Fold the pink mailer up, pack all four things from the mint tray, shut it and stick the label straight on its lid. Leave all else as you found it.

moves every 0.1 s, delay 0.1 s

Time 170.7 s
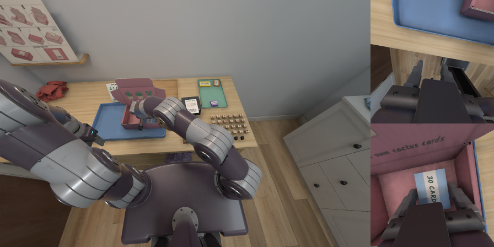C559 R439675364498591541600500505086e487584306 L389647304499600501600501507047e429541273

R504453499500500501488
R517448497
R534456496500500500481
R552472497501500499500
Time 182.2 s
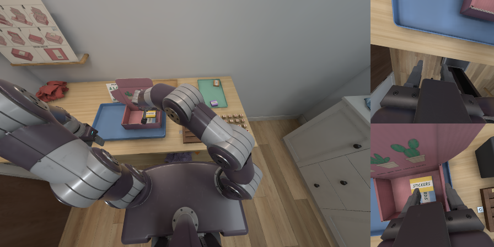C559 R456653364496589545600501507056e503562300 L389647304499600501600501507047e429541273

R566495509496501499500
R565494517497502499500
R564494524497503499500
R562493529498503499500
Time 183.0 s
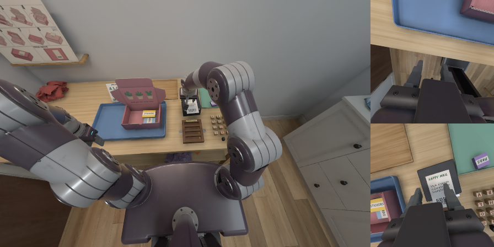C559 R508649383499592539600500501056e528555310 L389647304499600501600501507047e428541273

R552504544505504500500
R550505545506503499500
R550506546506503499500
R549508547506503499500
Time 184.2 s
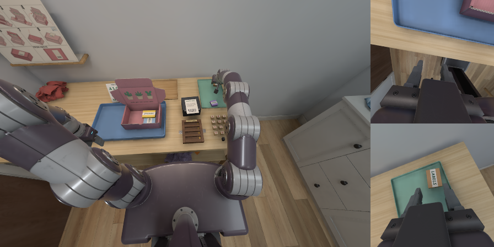C559 R558668442507575565599500489056e549600340 L389647303499600501600501507047e428541272

hold
hold
hold
R501505503502500500500
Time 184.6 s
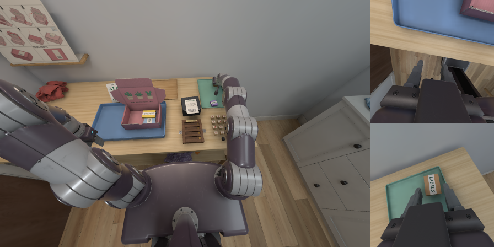C559 R559670444508572569599500489056e550602340 L389647303499600501600501507047e428541273

R502511506503499500500
R502512507504499500500
R502508506504500499500
R501504503
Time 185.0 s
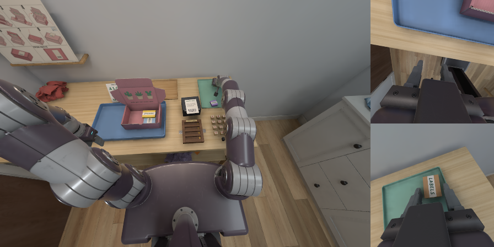C559 R560675447507569572600500490056e550609341 L389647303499600501600501507047e428541272

R500500500501500500500
hold
R500499499500500500497
hold
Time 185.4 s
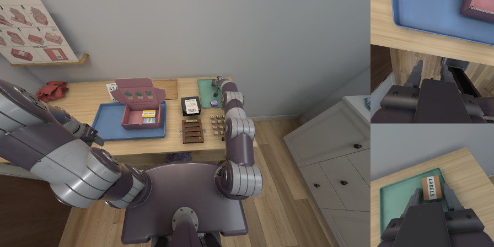C559 R560675447507568573599500490056e550610341 L389647303499600501600501507047e428541272

R500499499500500500497
hold
R500499499500500500497
hold
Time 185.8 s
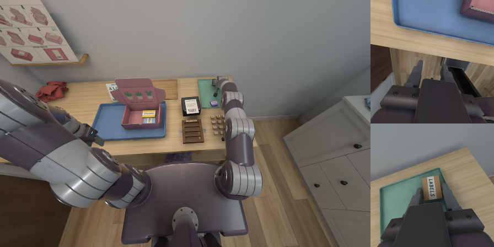C559 R560675447508568573599500490047e550610341 L389647303499600501600501507047e428541272

R500499499501500500497
hold
R501499499500500500497
hold
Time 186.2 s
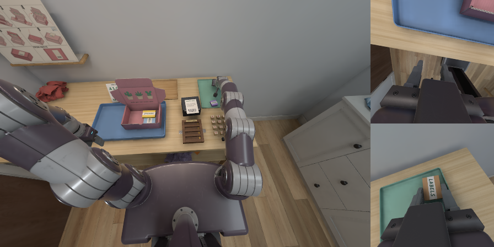C559 R560675448508568573599500490045e550610341 L389647304499600501600501507047e428541273

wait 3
R500499499500500500497
hold
hold
R498480492495500501500
R494462484490499502500
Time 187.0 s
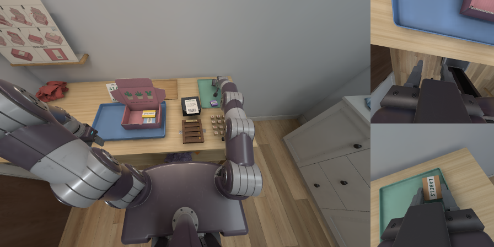C559 R559673446507570571599500490045e550606341 L389647303499600501600501507047e428541272

R485456474489498501500
R477462466489498501500
R468467459490498501500
R462473455491498501500
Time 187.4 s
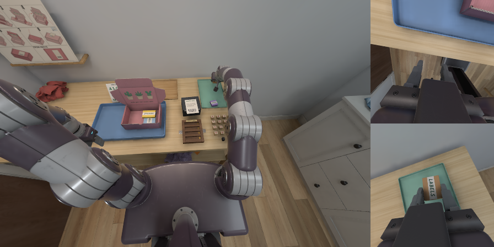C559 R550657433505580560600500493045e546583335 L389647303499600501600501507047e428541273

R458478452491497501500
R457482451492497500500
R456487450494497500500
R455491450495497500500
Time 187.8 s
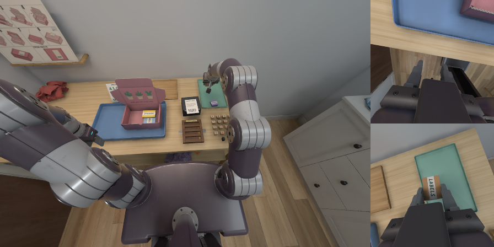C559 R532649413502585553600499497045e537565323 L389647304499600501600501507047e428541273

R454494450495497500500
R453497450496497501500
R452498452497497501500
R451499453498497500500
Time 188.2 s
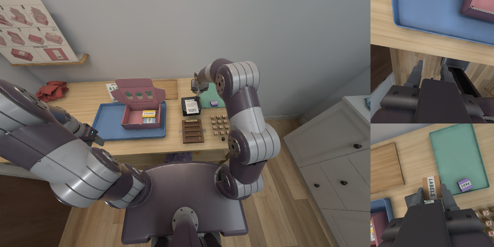C559 R512647392500587549600500501045e529556310 L389647304499600501600501507047e428541273

R449500455
R448502457500498500500
R446503460501497501500
R444504463502497501500
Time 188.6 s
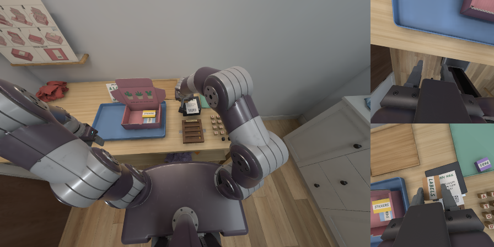C559 R490648375499587550600499504045e520555300 L389647304499600501600501507047e428541273

R441504468504498501500
R440504474505498501500
R439504483506498501500
R439505491508499502500
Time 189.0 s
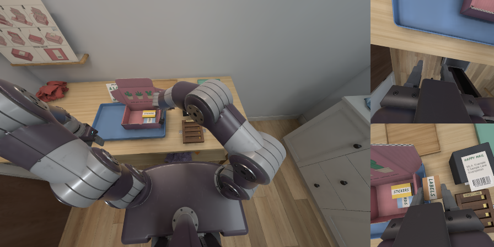C559 R465649364498583556600499506045e508561294 L389647304499600501600501507047e429541273

R439506497509499502500
R442509500510500502500
R455523502510500502500e465537502
R471536504510500502500
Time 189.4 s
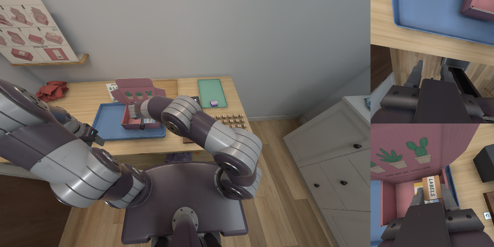C559 R442655364497574567600499505045e493575295 L389647304499600501600501507047e429541273

R486537503507499501500
R495530501504499501500
R499517500
hold
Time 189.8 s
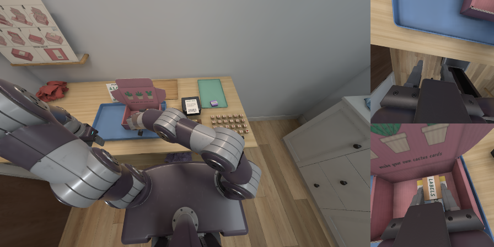C559 R438668365497570572600500505045e488586295 L389648304499600501600501507047e429541273

hold
hold
R501500499500500500514
hold
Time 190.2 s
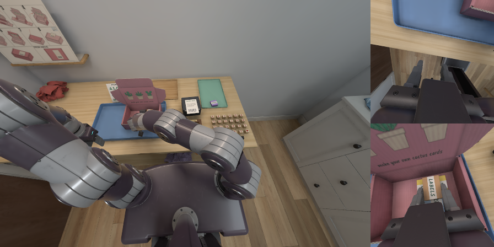C559 R438668365496569572600500506055e488586295 L389648304499600501600501507047e429541273

hold
hold
R501496499499500501500
R504478497494500500500
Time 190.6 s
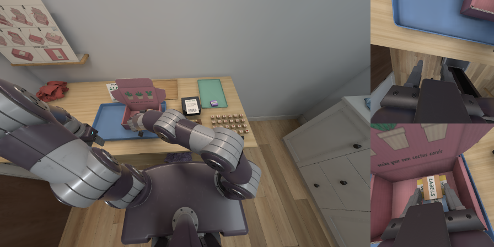C559 R438668365496570572600500506059e488586295 L389648304499600501600501507047e429541273

R509460494488499500505
R527461493484498499500
R546471494483498498504
R557483496484498498500
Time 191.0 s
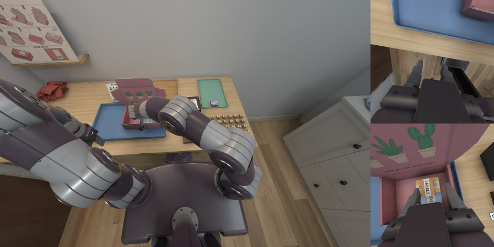C559 R449654363496583556600500508068e498568296 L389648304499600501600501507047e429541273

R562491498485498498500
R564494503487498499500
R564494507489499499500
R563494511492498498500
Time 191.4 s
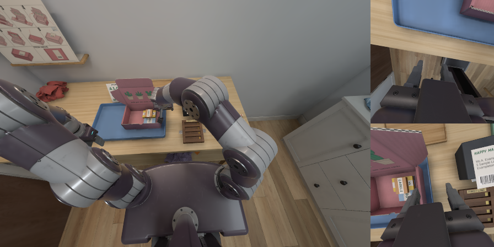C559 R475651364495592540599500511068e513556299 L389648304499600501600501507047e428541273

R563493514494498498503
R563494516495498499500
R563495517496497499500
R563497517498497499500
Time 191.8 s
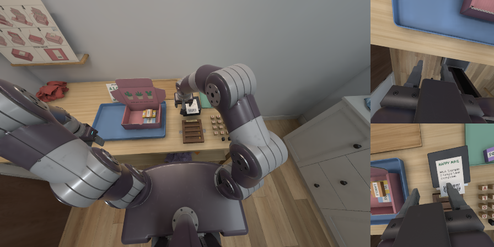C559 R501649371495594532599500516071e526552302 L389648304499600501600501507047e428541273

R563499518499497500500
R562502519500497500500
R562504520501497499500
R562506520502496499500
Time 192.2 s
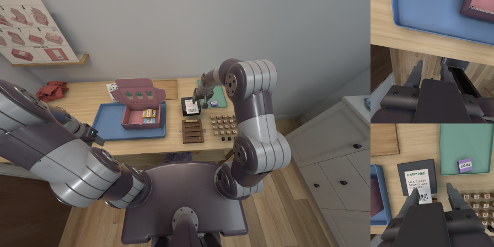C559 R526650379492595531598501521071e538553307 L389648304499600501600501507047e428541273

R560509521503496499500
R550518521504497500500
R539526521504498500500
R528533520505499500500
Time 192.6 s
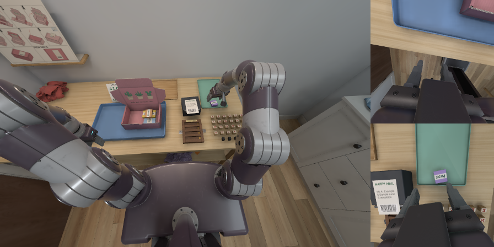C559 R547658389490593534597501526071e548560315 L389647304499600501600501507047e428541273

R518534517506499500500
R509522510
R503507503502500500500
R501500499
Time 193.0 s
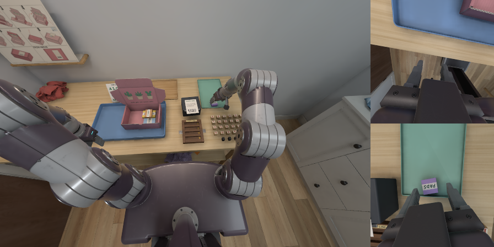C559 R552668394489592539596500527071e551568320 L389647304499600501600501507047e428541273

hold
R500501500500500500497
R496509503
R493517505501500500497
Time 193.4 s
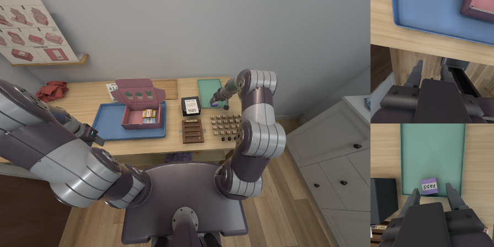C559 R551669394489592539596500527068e551569322 L389647304499600501600501507047e428541273

R495520506
R497518504500500500500
R499511501
hold
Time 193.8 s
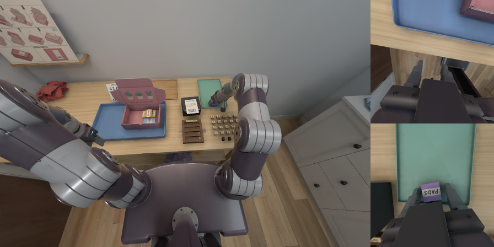C559 R549677396489591539596500527065e550575325 L389647304499600501600501507047e428541273

hold
R501500499500500500497
hold
hold
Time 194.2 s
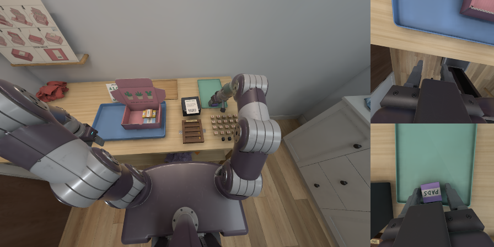C559 R550677396489591539596500527062e551575325 L389647304499600501600501507047e428541273

R500500499500500500497
hold
R500500499500500501497
hold
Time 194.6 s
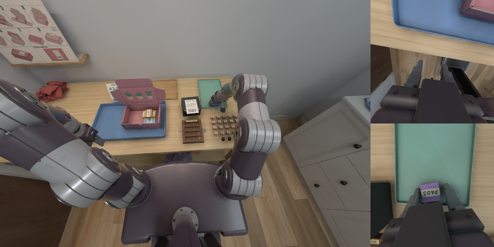C559 R550677396489591539596500527056e551575325 L389647304499600501600501507047e428541273

R500500499500500500497
hold
R500500499500500500497
hold
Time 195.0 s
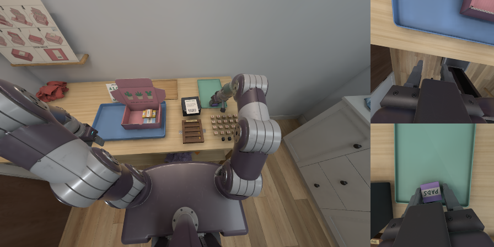C559 R550677396489591539596500527050e550575325 L389647304499600501600501507047e428541273

R500500499500500501497
hold
R500500499500500500497
hold
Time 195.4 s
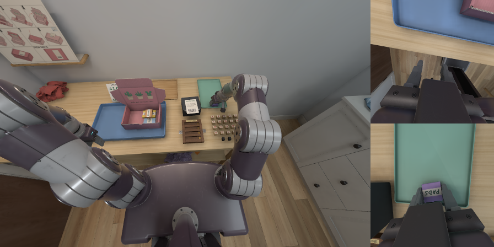C559 R550677396489591539596500527045e551575325 L389647304499600501600501507047e428541273

R500500499500500500497
hold
hold
R500500500500500500497
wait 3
R499478495498501500500
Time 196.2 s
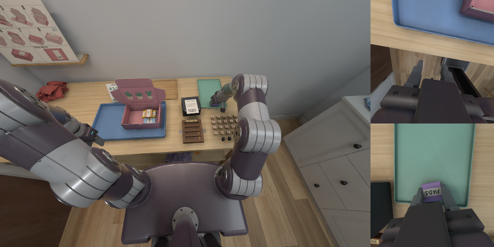C559 R549677397489591539596500527044e550575325 L389647304499600501600501507047e428541273

R497457490497501500500
R490449486497501499500
R481453483497502499500
R465463479496502499500
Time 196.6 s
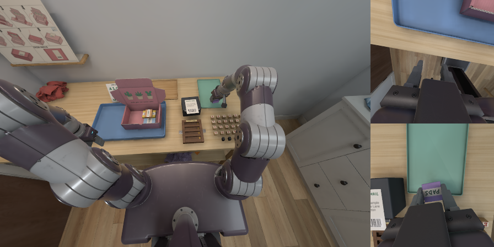C559 R545658391491593536597500525044e547561317 L389647304499600501600501507047e428541273

R451475476
R443483474497501500500
R441486473
R440489474499501500500
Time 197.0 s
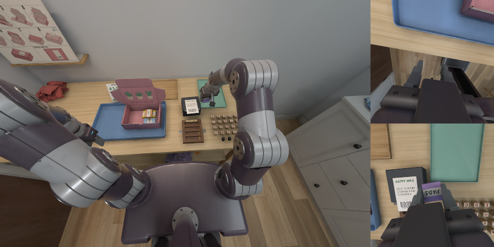C559 R523650380493594533597499523044e536553308 L389648304499600501600501507047e428541273

R439493475500501500500
R438496476501501501500
R438499477501501501500
R437502478502501501500
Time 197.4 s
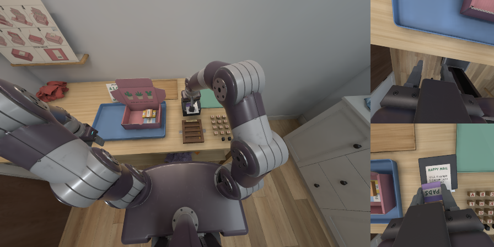C559 R497649370494594534598498521044e524552302 L389648304499600501600501507047e428541273

R437504479503500502500
R437504480503500503500
R437503482504500503500
R437502485504500502500
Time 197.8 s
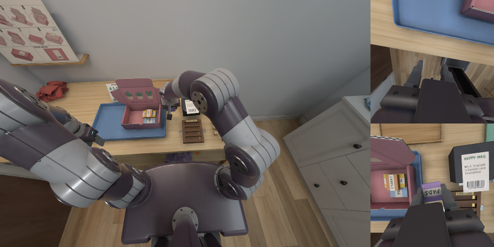C559 R470651362493592539598499520044e511556299 L389648304499600501600501507047e428541273

R438502488503500502500
R438501491503500502500
R439500493503499502500
R438500494504499502500
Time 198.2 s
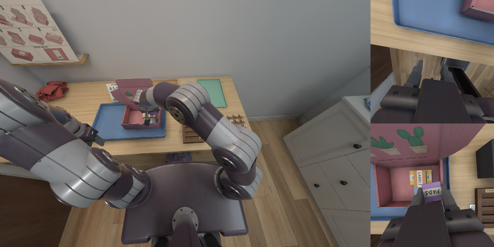C559 R444652359492590543598499520044e497565298 L389648304499600501600501507047e429541273

R440502494504499502500
R446513495503500502500
R456525496501500502500
R472538497499500501500
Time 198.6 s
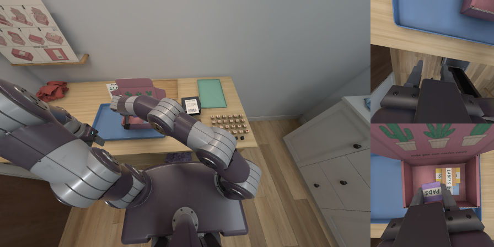C559 R421658357492589546598499519044e482582298 L389648304499600501600501507047e429541273

R487545498498501501500
R496540499
R499529499499500501500
R500514499
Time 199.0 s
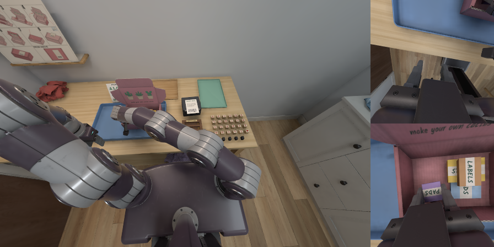C559 R418675356493590543598499518044e478596300 L390648304499600501600501507047e429541273

hold
hold
R501499499500500501509
hold
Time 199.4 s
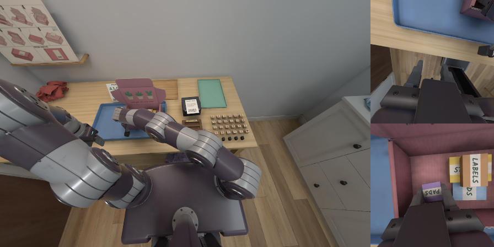C559 R417676356492590543598500518054e478596300 L389648304499600501600501507047e429541273

R501500500
hold
R501500499
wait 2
R501498499 L501497499
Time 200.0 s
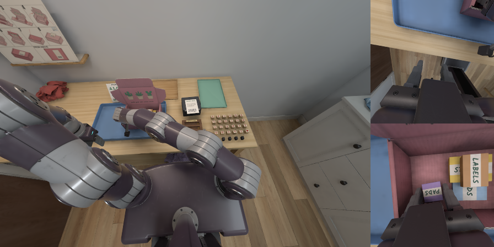C559 R417676356492590543598500518053e478597300 L389648304499600501600501507047e429541273

R501494499e499496500 L501493499e500495500
R501488499e499490500 L501488499e499489500
R501481499e499484500 L501482499e499483501
R501477499e499480500 L501477499e500480500
